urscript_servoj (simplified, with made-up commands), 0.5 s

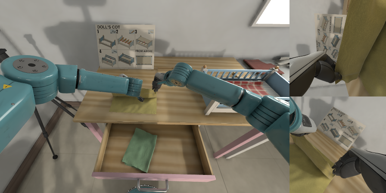R joints 73 28 -72 92 40 -62 62, 604 -57 872, 3 23 -97, 99 13 6, 0, tips 15 45 124, 23 51 126, 4 47 125. L joints 96 10 -116 81 34 -90 73, 623 160 869, 16 67 -73, -98 4 -18, 0, tips 10 -43 124, 21 -45 124, 3 -51 127. Torso joints 260. Base. Head 0 49. Camera 165 0 1312, 66 0 -75, 0 -100 0
right: servoj([1.2681, 0.4819, -1.2555, 1.6050, 0.6912, -1.0831, 1.0739])
right: rq_move(255)
right: set_thumb([0.015, 0.045, 0.124])
right: set_index([0.023, 0.051, 0.126])
right: set_middle([0.004, 0.047, 0.125])
left: servoj([1.6839, 0.1812, -2.0333, 1.4093, 0.5871, -1.5724, 1.2670])
left: rq_move(255)
left: set_thumb([0.010, -0.043, 0.124])
left: set_index([0.021, -0.045, 0.124])
left: set_middle([0.003, -0.051, 0.127])
set_torso([0.260])
set_base([0.000, 0.000, 0.0000])
set_head([-0.0007, 0.8487])

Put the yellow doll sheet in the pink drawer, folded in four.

right: servoj([1.1731, 0.5183, -1.2793, 1.7036, 0.5850, -1.0805, 1.1549])
right: set_thumb([0.019, 0.072, 0.110])
right: set_index([0.018, 0.030, 0.116])
right: set_middle([0.005, 0.037, 0.120])
left: servoj([1.6345, 0.1916, -2.0708, 1.4866, 0.5692, -1.6136, 1.3471])
left: set_thumb([0.020, -0.078, 0.105])
left: set_index([0.017, -0.024, 0.111])
left: set_middle([0.005, -0.034, 0.118])
set_torso([0.261])
